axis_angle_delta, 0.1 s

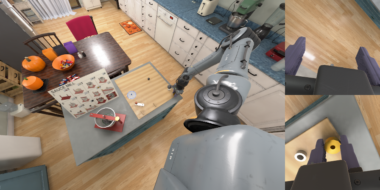R 102 -575 928, 0 0 -100, -62 78 0, 29. L 385 370 1331, 0 0 -100, 0 -100 0, 94. Base. Head -63 63. Camera 189 -56 1741, 21 -40 -89, -89 -45 0

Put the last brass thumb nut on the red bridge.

right position: 1.1 1.1 2.6; rotation: 0.02 0.01 1.00 1.4; gripper: 0.0
left position: 0.0 0.0 0.0
base: 0.0 0.0 0.0
head: 0.1 0.0
